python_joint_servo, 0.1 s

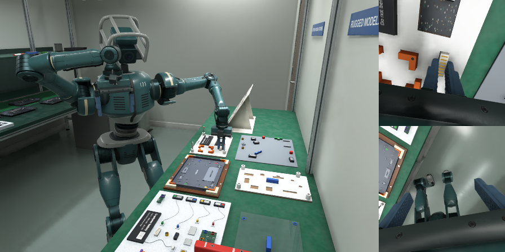R joints 130 37 -100 103 -56 97 -115, 392 -141 344, 0 0 -100, 0 -100 0, 110. L joints 75 105 -101 124 -101 67 156, 254 454 22, 0 0 -100, 70 71 0, 13. Torso joints 365. Base. Camera 1384 -361 616, -83 45 -32, 48 88 0
right.servo_j([2.267, 0.652, -1.751, 1.793, -0.981, 1.698, -2.012])
right.gripper.move(0.110)
left.servo_j([1.305, 1.828, -1.761, 2.157, -1.769, 1.162, 2.730])
left.gripper.move(0.013)
torso.move(0.365)
base.move(0.000, 0.000, 0.000)

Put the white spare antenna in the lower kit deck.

left.servo_j([1.304, 1.828, -1.760, 2.157, -1.769, 1.161, 2.721])
left.gripper.move(0.028)
